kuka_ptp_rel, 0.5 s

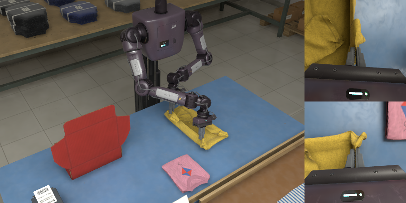R joints 32 7 -39 70 -32 -84 63, 582 -85 55, 29 -24 -93, 0 -97 25, 2. L joints 12 19 -69 111 -14 -73 90, 317 -100 73, 34 -30 -89, 0 -95 32, 4. Torso joints 820. Base. Camera 1588 -1091 1350, -67 45 -60, 56 83 -1

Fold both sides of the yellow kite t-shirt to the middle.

R: PTP_REL {A1 5.11, A2 -2.36, A3 -11.04, A4 -5.56, A5 4.52, A6 -2.25, A7 2.49}
R: GRIP(0.0)
L: PTP_REL {A1 -8.67, A2 6.49, A3 10.36, A4 4.42, A5 -5.92, A6 11.03, A7 -0.54}
L: GRIP(2.0)
